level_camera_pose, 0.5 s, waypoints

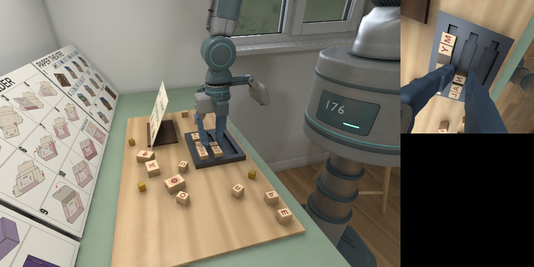R 37 339 531, 0 100 0, 96 0 27, 28. Base. Camera 381, -2 51 86, 100 4 0
R509585383500600500596500527028 B500500500

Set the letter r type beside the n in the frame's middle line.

R514576365500600500588500547034
